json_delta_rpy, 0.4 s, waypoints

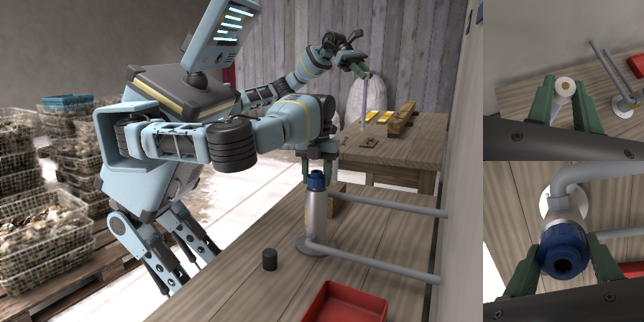R 524 -65 217, 0 1 -100, 100 -10 0, 51. L 629 331 477, 61 -54 -58, -67 -75 -1, 21. Base. Camera 659 -931 566, -37 88 -31, 93 37 -5

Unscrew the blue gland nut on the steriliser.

{"right": {"position": {"x": -0.3, "y": 1.0, "z": 0.1}, "rotation": {"roll": -1.0, "pitch": -0.7, "yaw": 52.2}, "grip": 0.37}, "left": {"position": {"x": 0.1, "y": 0.6, "z": 0.3}, "grip": 0.14}}
